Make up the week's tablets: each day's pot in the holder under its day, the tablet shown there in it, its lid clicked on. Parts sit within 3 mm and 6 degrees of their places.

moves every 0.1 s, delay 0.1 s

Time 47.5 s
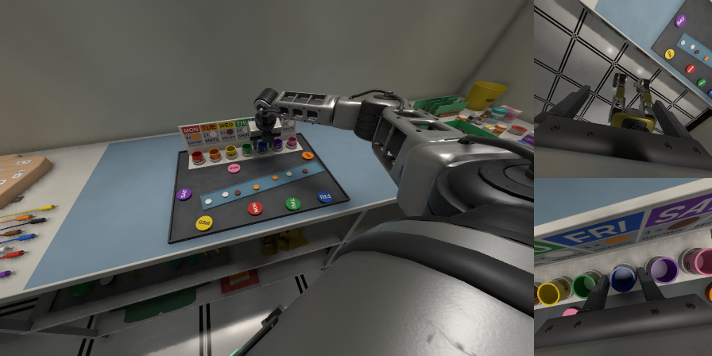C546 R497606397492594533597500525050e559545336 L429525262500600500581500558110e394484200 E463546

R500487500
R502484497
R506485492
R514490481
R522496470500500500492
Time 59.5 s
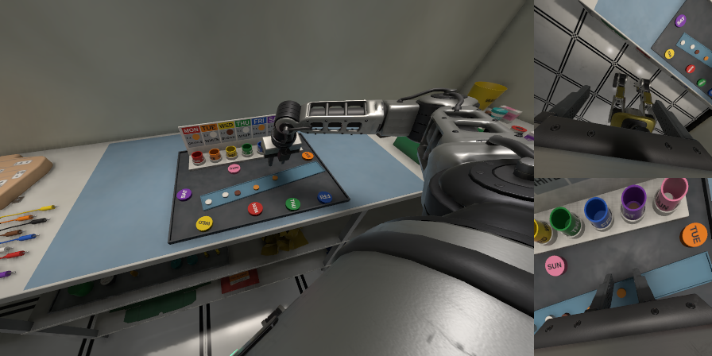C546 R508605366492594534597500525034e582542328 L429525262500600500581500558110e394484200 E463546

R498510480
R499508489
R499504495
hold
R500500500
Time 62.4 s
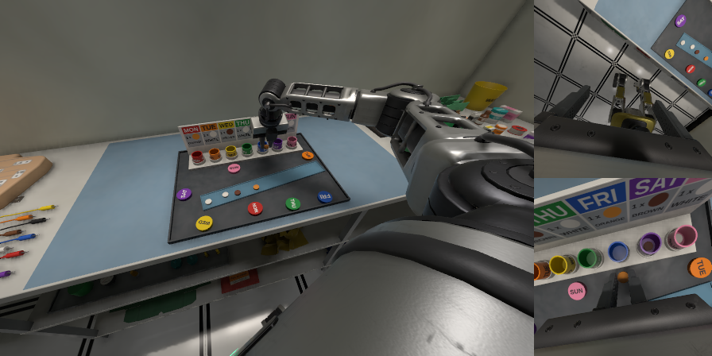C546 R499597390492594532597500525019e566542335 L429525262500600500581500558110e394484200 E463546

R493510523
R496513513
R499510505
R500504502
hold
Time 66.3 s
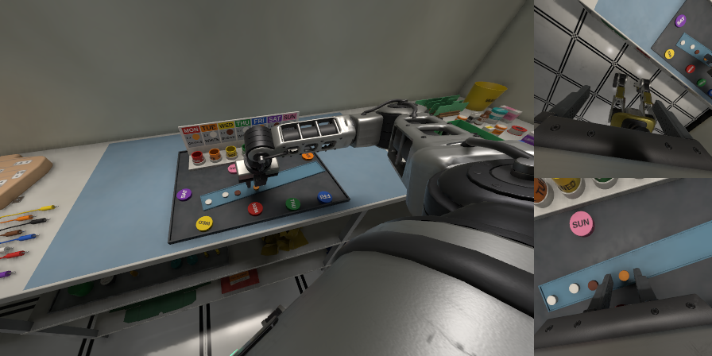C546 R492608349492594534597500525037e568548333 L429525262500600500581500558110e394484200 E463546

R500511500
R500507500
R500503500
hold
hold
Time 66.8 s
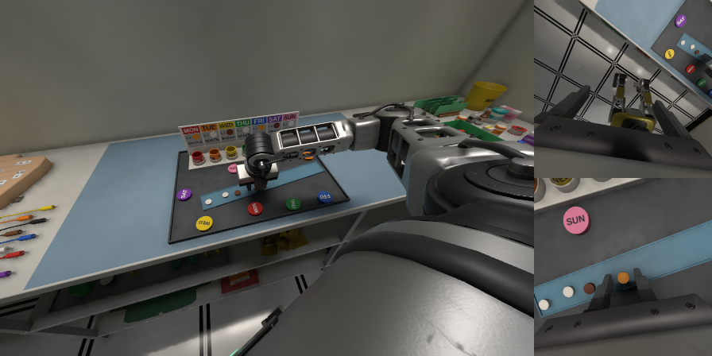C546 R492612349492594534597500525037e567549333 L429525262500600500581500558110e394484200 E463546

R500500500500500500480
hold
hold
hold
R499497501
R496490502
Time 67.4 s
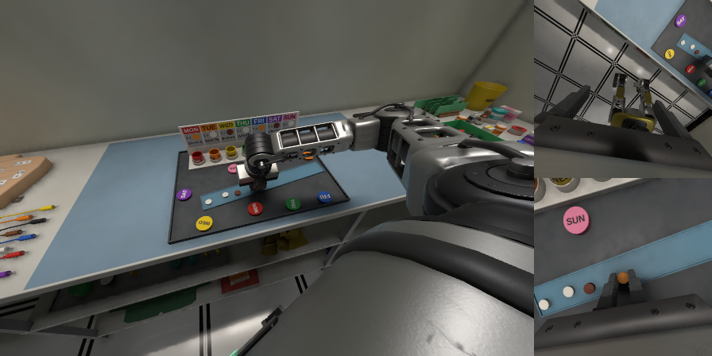C546 R492612349492594533597500525019e567549333 L429525262500600500581500558110e394484200 E463546

R487484507
R475481515
R465482520
R459485523
R457488525
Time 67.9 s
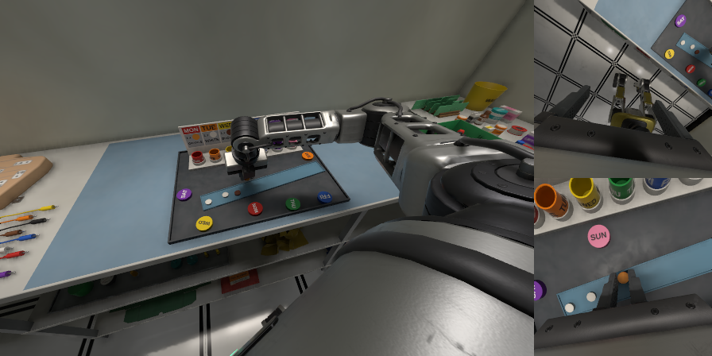C546 R480603356492594533597500525019e554548337 L429525262500600500581500558110e394484200 E463546

R456490525
R456493525
R456495525
R456496526
R456497526
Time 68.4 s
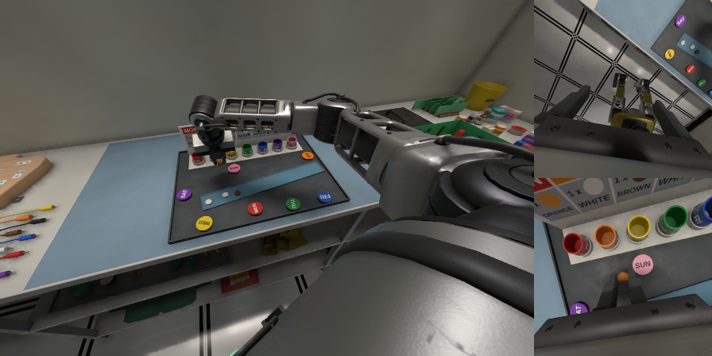C546 R459599369492594533597500525019e534547338 L429525262500600500581500558110e394484200 E463546

R459499523
R464501520
R474505516
R484509511
R492509506
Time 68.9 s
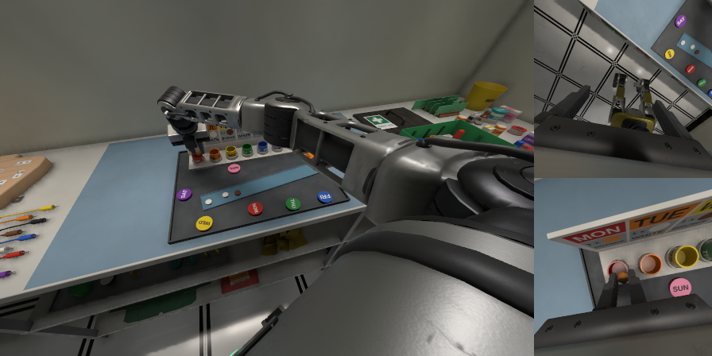C546 R439599380492594533597500525019e508544330 L429525262500600500581500558110e394484200 E463546

hold
R500502501
hold
hold
R500502501500500500512
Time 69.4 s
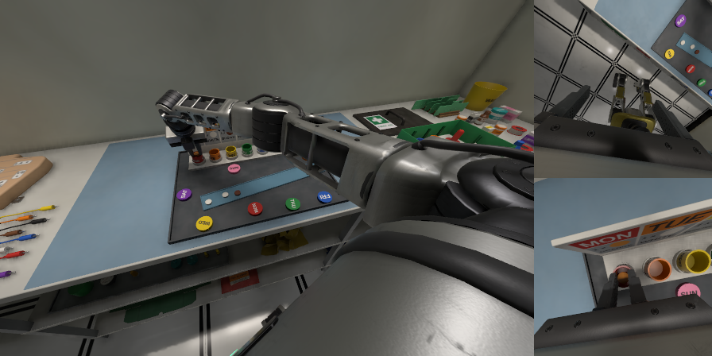C546 R437601381492594533597500525019e504544328 L429525262500600500581500558110e394484200 E463546

hold
hold
hold
R501501498500499500500
R503497494500497500500
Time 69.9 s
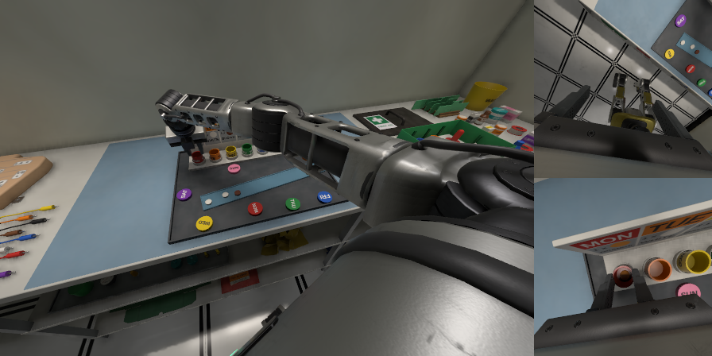C546 R437601381491594533597500525031e504544328 L429525262500600500581500558110e394484200 E463546

R507496485500492500500
R510496476500487500500
R513498469499483500500
R514501466499482500500
R515504464500481500500
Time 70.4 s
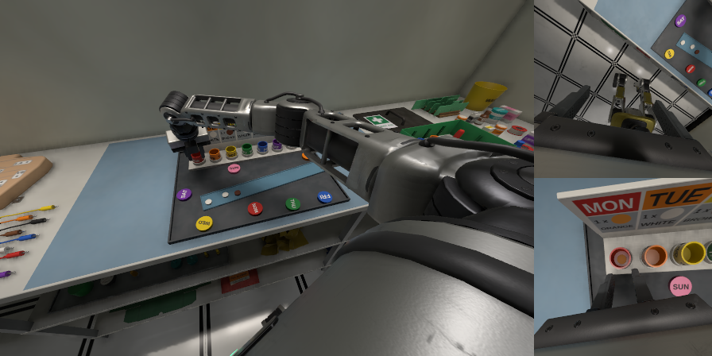C546 R440599372485594531591500542031e517545334 L429525262500600500581500558110e394484200 E463546

R514504464500481500500
R514505464499481500497
R514506465499481500500
R514507465500481500500
R514508465500481499500
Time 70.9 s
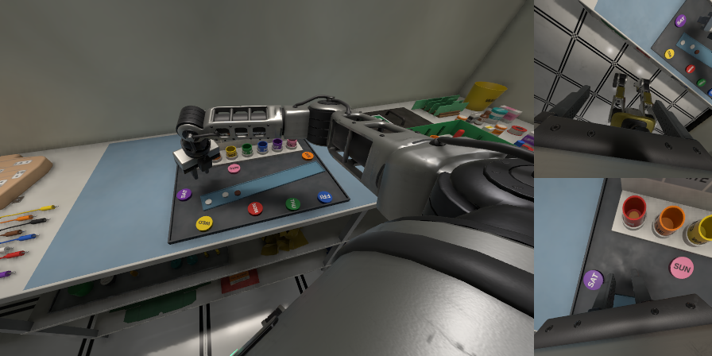C546 R448602353475594524571500571028e533548337 L429525262500600500581500558110e394484200 E463546

R513509467499483499500
R512509471499485500500
R509509477500488500500
R506507485500492500500
R503505493
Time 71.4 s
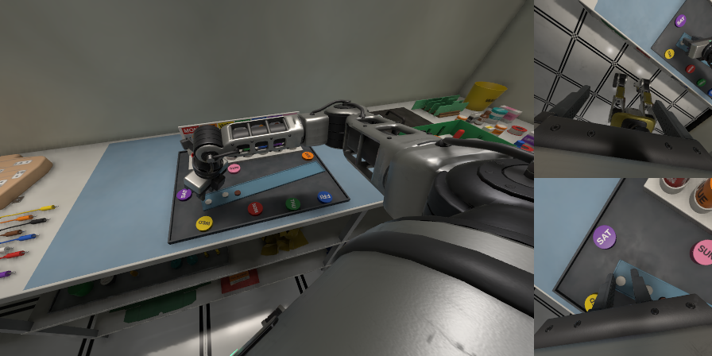C546 R454607335469594516545500589028e543550337 L429525262500600500581500558110e394484200 E463546

R501503498500499500500
hold
R500500500
hold
R500503500
R500508500
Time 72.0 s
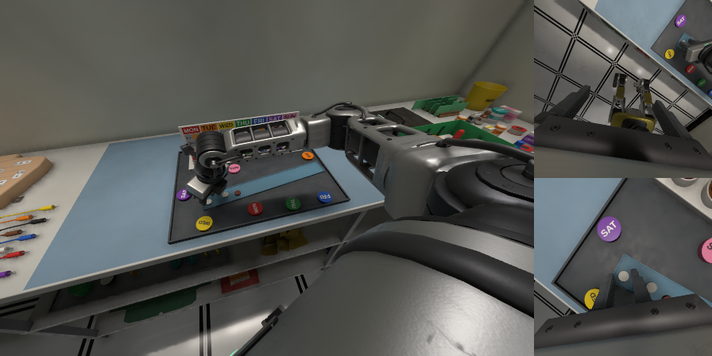C546 R455608334469594515544500590028e543551337 L429525262500600500581500558110e394484200 E463546

R500510499
R500508500
R500505500
hold
hold
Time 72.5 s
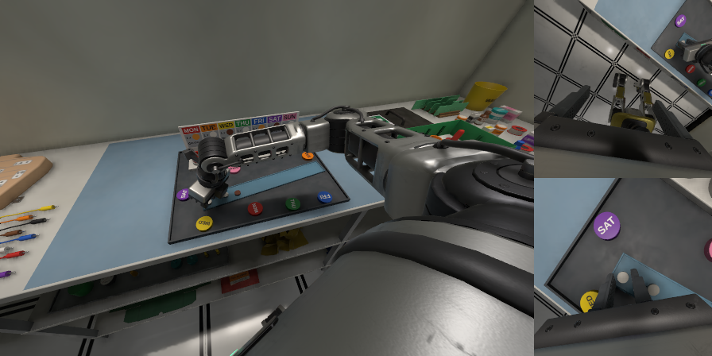C546 R455611334469594515544500590028e543552337 L429525262500600500581500558110e394484200 E463546

R500501500499499500489
hold
R500501500500500499500
hold
R500500501
R500493504500502500500
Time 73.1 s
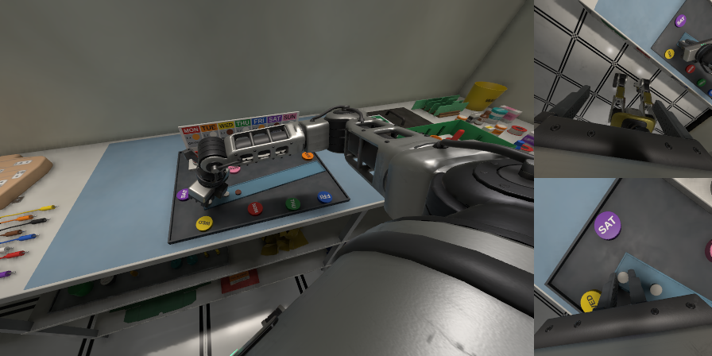C546 R455611334469594515543500590019e543552337 L429525262500600500581500558110e394484200 E463546

R499486509500505500500
R498481520500510500500
R497480532500515500500
R497484538500518500500
R496487538500519500500
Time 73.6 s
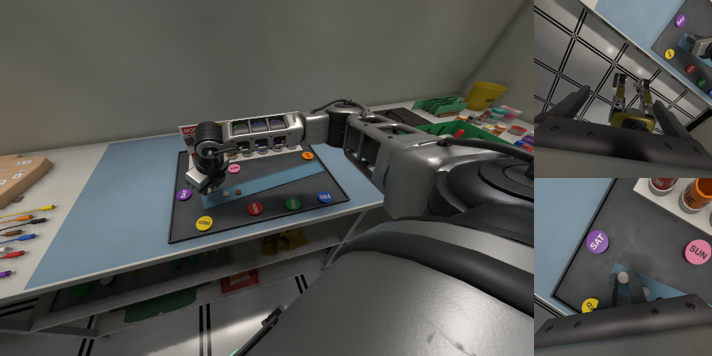C546 R454603345472594519558500581019e541548338 L429525262500600500581500558110e394484200 E463546

R497491538501519500500
R497492539501519500500
R497494539500519500500
R497495539500519500500
R498497538501519500500
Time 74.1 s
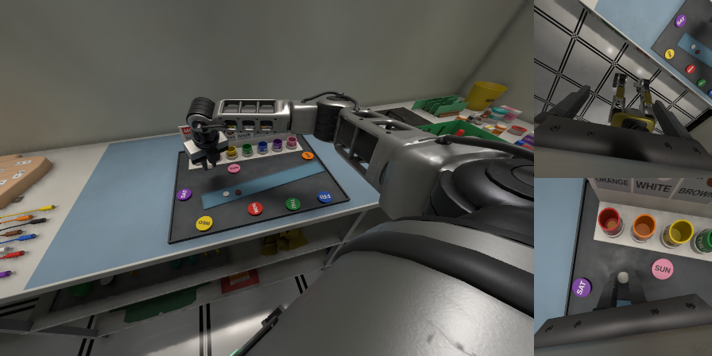C546 R453599366481594528583500556019e533545338 L429525262500600500581500558110e394484200 E463546

R498498537501518500500
R497500534500517500500
R497502528500514500500
R499507519501510500500
R500510512501506500500
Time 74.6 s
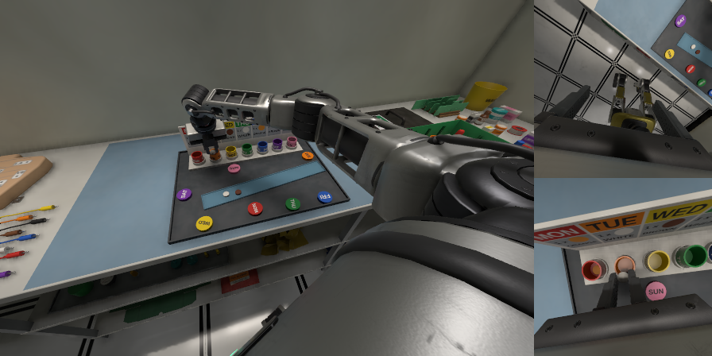C546 R452599383491594532596500528019e522544336 L429525262500600500581500558110e394484200 E463546

R500508505
hold
hold
R500502500500500500512
hold
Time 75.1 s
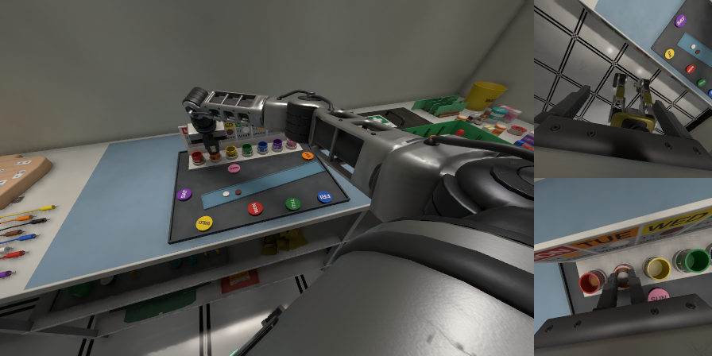C546 R452601385492594533597500525019e521545335 L429525262500600500581500558110e394484200 E463546

R500503500
hold
R501502499
R504499494
R508496486
R516495473
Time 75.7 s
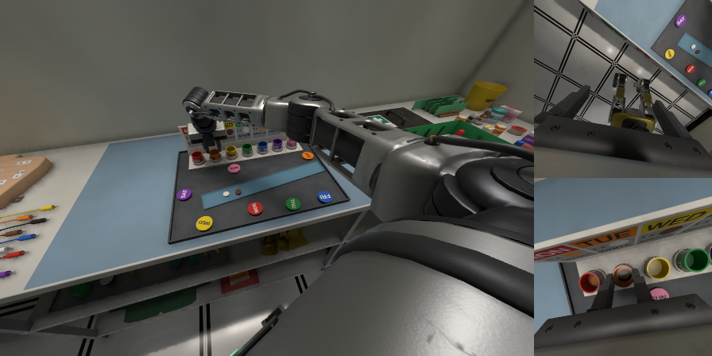C546 R453601383492594533597500524031e524545336 L429525262500600500581500558110e394484200 E463546

R524498461
R528503455
R529506454e537509501
R529509453
R528510454
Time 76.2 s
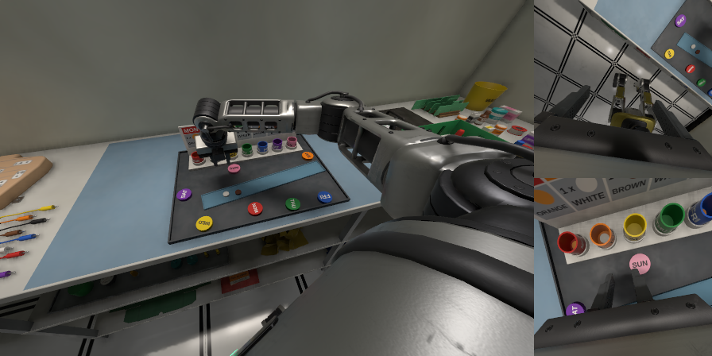C546 R466602362492594534597500525031e544548338 L429525262500600500581500558110e394484200 E463546

R525511459
R521512465
R514511476
R508508487
R503505494
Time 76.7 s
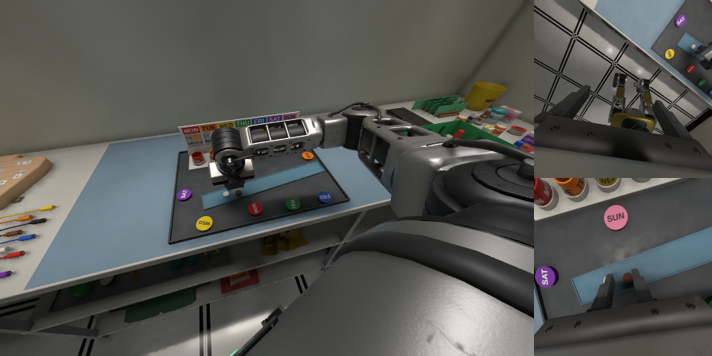C546 R476607345492594533597500524031e552551336 L429525262500600500581500558110e394484200 E463546

R501502498
R500500500
hold
R500501501
R501505502
R502510503
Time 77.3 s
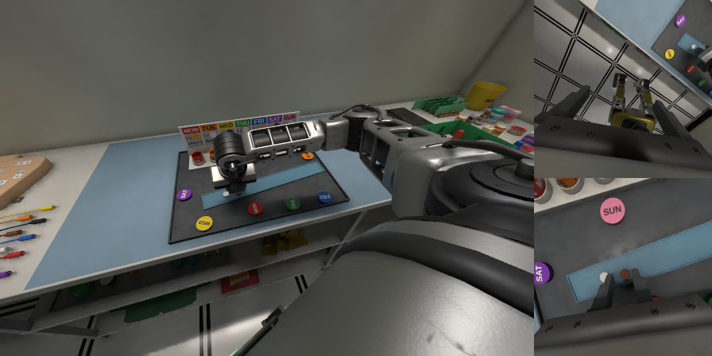C546 R477608343492594533597500525031e552551336 L429525262500600500581500558110e394484200 E463546

R502510502
R501507501
hold
hold
R500500500500500501486
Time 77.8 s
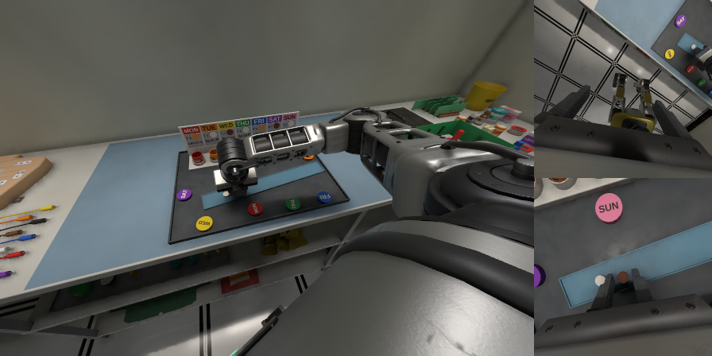C546 R477612344492594533597500525031e553553336 L429525262500600500581500558110e394484200 E463546

hold
R500500500500500500500
hold
R500498500
R499492503
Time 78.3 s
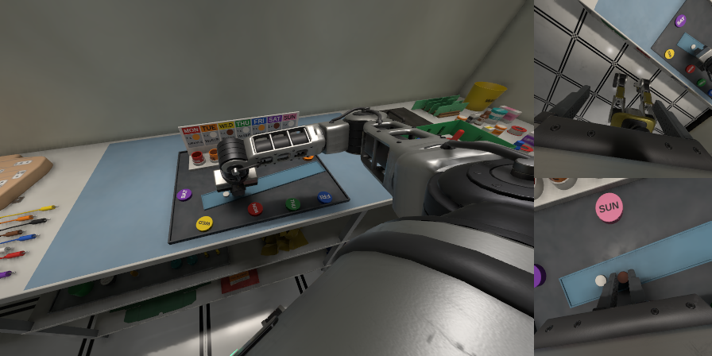C546 R477612344492594533597500525019e553553336 L429525262500600500581500558110e394484200 E463546

R498485509
R494480523
R491478538
R488480547
R487485551
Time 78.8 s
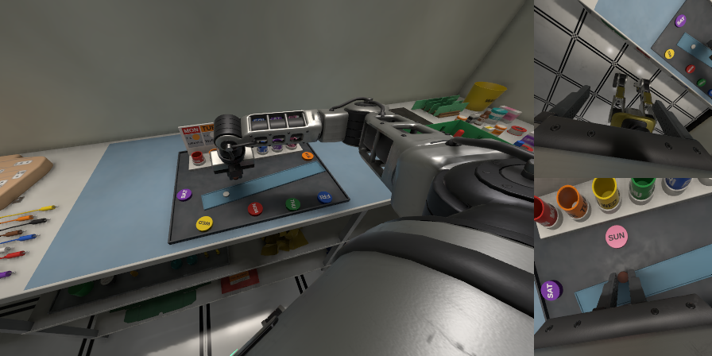C546 R475603356492594533597500524019e552549337 L429525262500600500581500558110e394484200 E463546

R487490553
R487493552
R488497547
R490501540
R493506528
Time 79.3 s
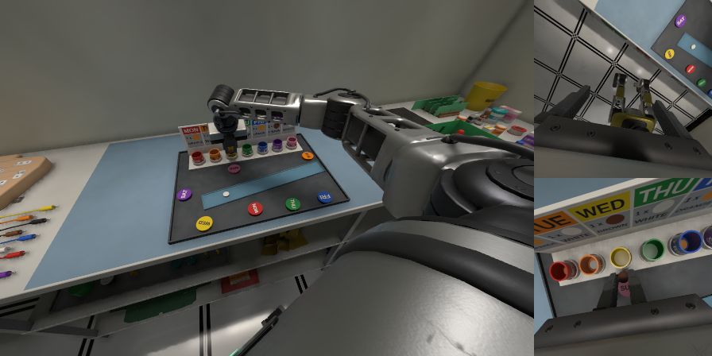C546 R468599385492594532597500525019e539545338 L429525262500600500581500558110e394484200 E463546

R496511516
R499509507
hold
hold
hold
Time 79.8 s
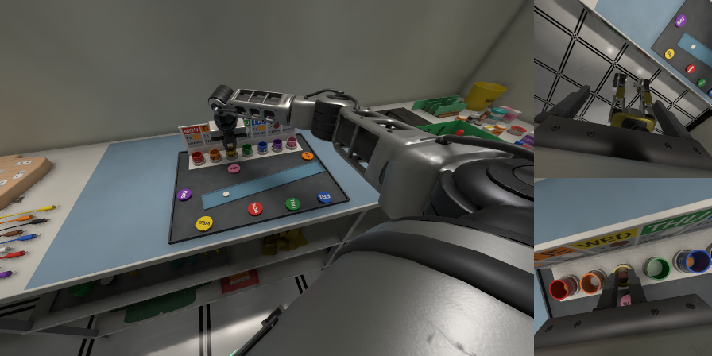C546 R467601389491594533597500525019e535546338 L429525262500600500581500558110e394484200 E463546

R500502500500500500512
hold
hold
hold
R500500497
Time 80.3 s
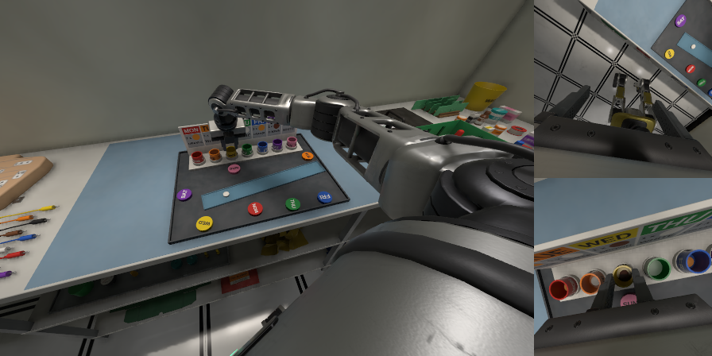C546 R467601389491594533597500525031e536546338 L429525262500600500581500558110e394484200 E463546

R500497490
R500495477
R501496462
R502501451500500500503
R502505447
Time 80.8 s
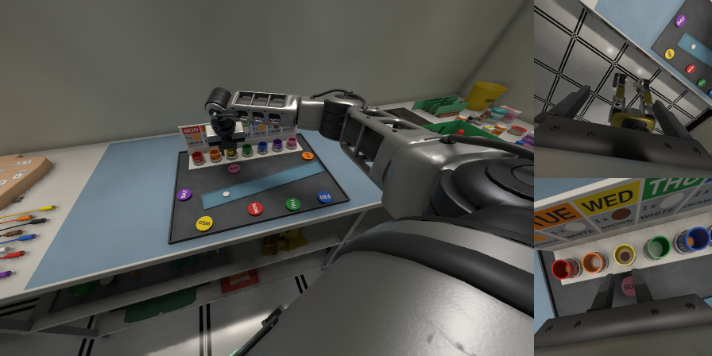C546 R467600374491594533597500525034e542546338 L429525262500600500581500558110e394484200 E463546

R501508446
R501510446
R501511450
R501511457
R500511467500500500503
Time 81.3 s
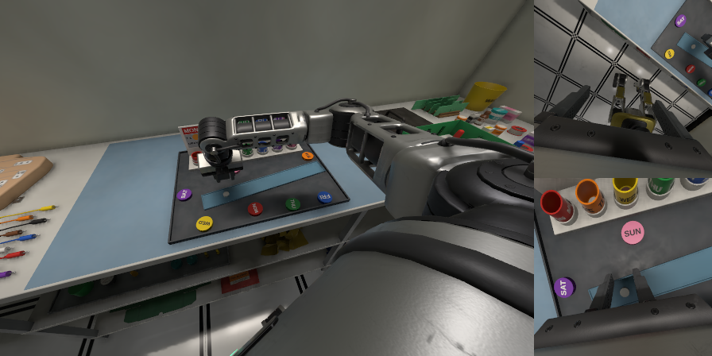C546 R467605347491594533597500525034e544550337 L429525262500600500581500558110e394484200 E463546

R500510479
R500506490
R500502497
hold
hold
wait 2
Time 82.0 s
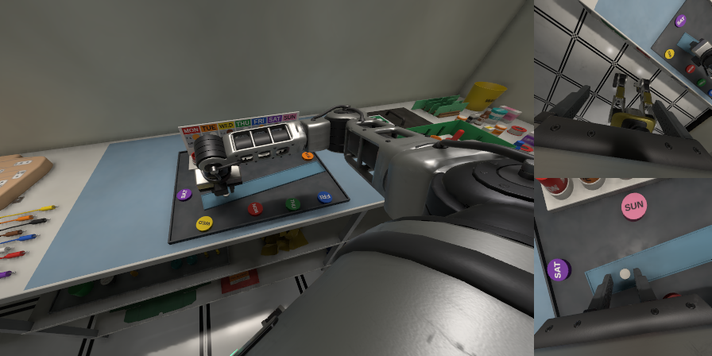C546 R467608341491594533597500525037e543552337 L429525262500600500581500558110e394484200 E463546

R501506502
R502511503
R502511503
R501507501
R500503500
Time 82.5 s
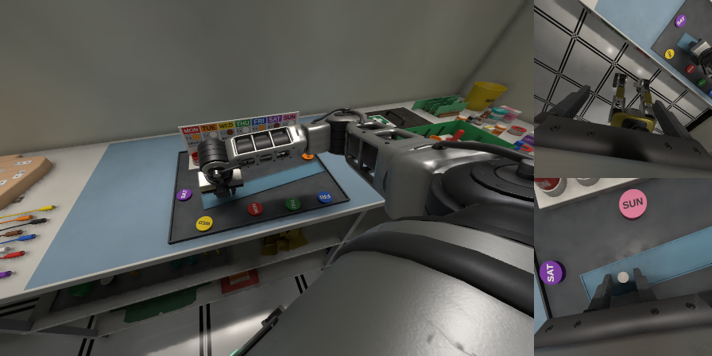C546 R468612342491594533597500525037e543554336 L429525262500600500581500558110e394484200 E463546

hold
hold
R500500500500500500480
hold
hold
hold
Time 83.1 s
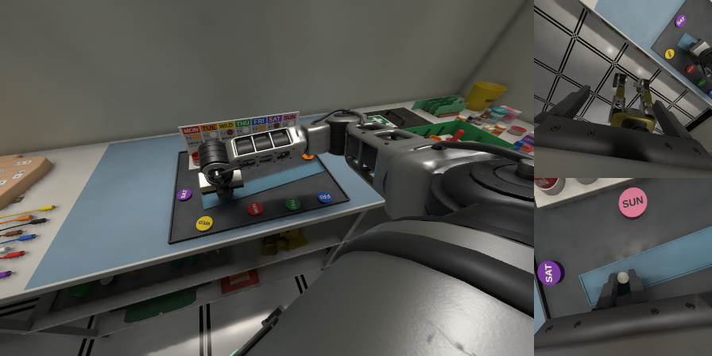C546 R468612342491594533597500525019e543554336 L429525262500600500581500558110e394484200 E463546

R500499500
R500492502
R501484506
R505477517
R508474530
R510477541
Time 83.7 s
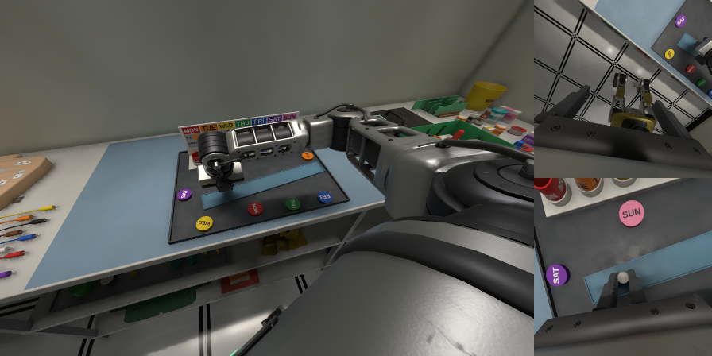C546 R469606346491594533597500525019e545551337 L429525262500600500581500558110e394484200 E463546

R512483547
R514489550
R513494551
R513498551
R513500550
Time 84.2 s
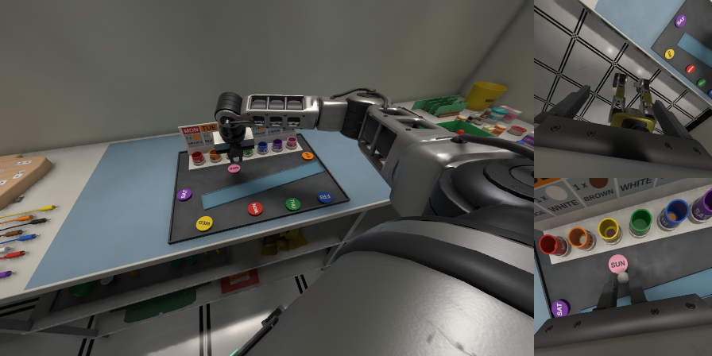C546 R476598373491594533597500525019e551544338 L429525262500600500581500558110e394484200 E463546

R512503544
R510505536
R506509524
R503511514
R502509506
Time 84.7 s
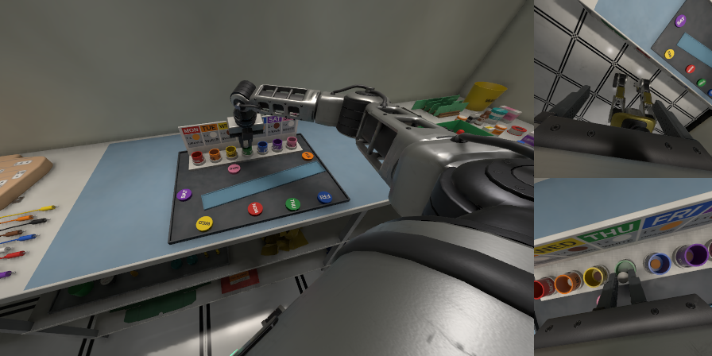C546 R482601392491594533597500525019e549545338 L429525262500600500581500558110e394484200 E463546

hold
R501503501500500499500
hold
hold
R500501500500500500500
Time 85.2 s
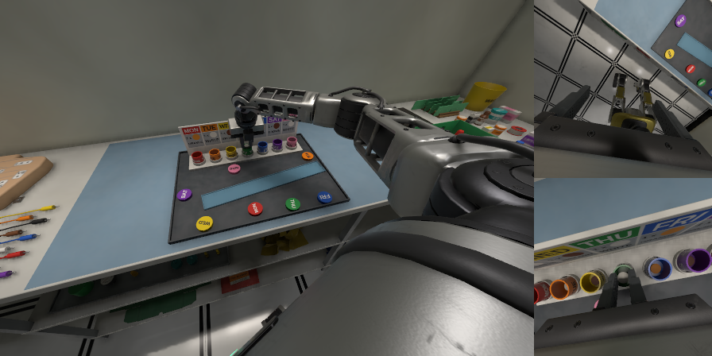C546 R482601393491594533597500525019e548545338 L429525262500600500581500558110e394484200 E463546

hold
hold
hold
R500500500
hold
hold
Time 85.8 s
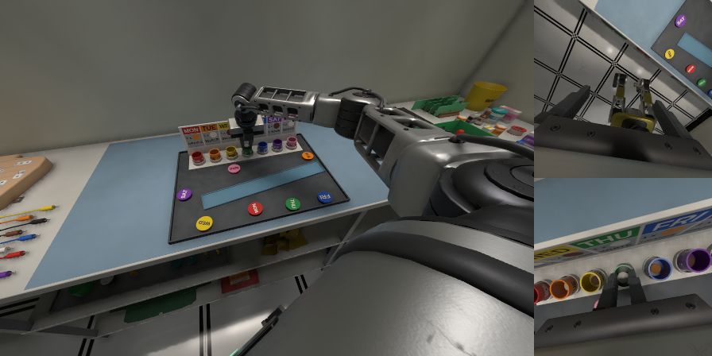C546 R482601393491594533597500525019e549545338 L429525262500600500581500558110e394484200 E463546

hold
R500500500500500500512
hold
hold
hold
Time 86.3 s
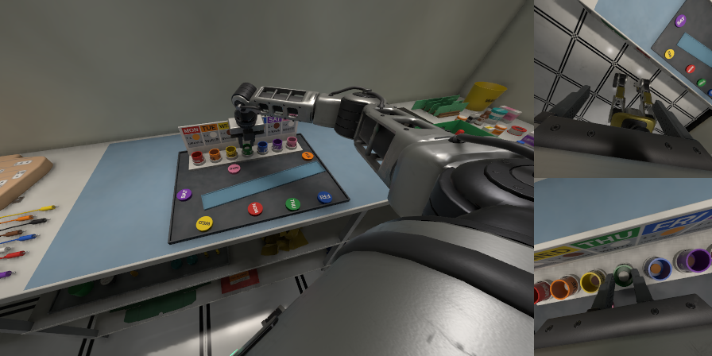C546 R482601393491594533597500525031e549545338 L429525262500600500581500558110e394484200 E463546

hold
R498499497
R496496493500500500521
R490498482
R483505468500500500510
